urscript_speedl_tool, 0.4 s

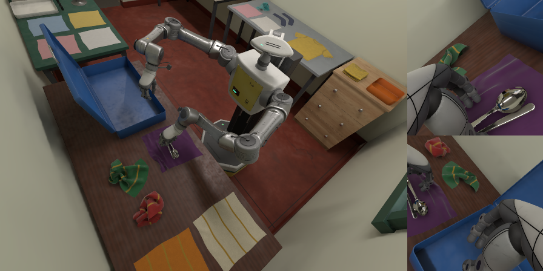R -195 803 763, 5 100 7, -49 9 -87, 26, tips 15 29 134, 26 72 135, 7 72 135, -10 43 72. L -74 944 543, 0 100 1, 86 0 52, 49, tips 13 -18 134, 25 -83 136, 7 -83 135, -11 -43 71. Base. Camera 1776, 12 84 53, 99 -14 0

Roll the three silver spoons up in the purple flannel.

speedl(in_tool([0.000, 0.000, 0.000, 0.00, 0.00, 0.00]), a=5) # right
rq_move(191) # right
set_thumb([0.000, 0.000, 0.000]) # right
set_index([0.000, 0.000, 0.000]) # right
set_middle([0.000, 0.000, 0.000]) # right
set_ring([0.000, 0.000, 0.000]) # right
speedl(in_tool([-0.001, 0.000, 0.046, 0.00, 0.00, 0.00]), a=5) # left
rq_move(156) # left
set_thumb([0.001, -0.011, 0.000]) # left
set_index([0.000, 0.007, -0.001]) # left
set_middle([0.000, 0.006, -0.001]) # left
set_ring([0.002, -0.001, -0.001]) # left
set_base([0.000, 0.000, 0.000])
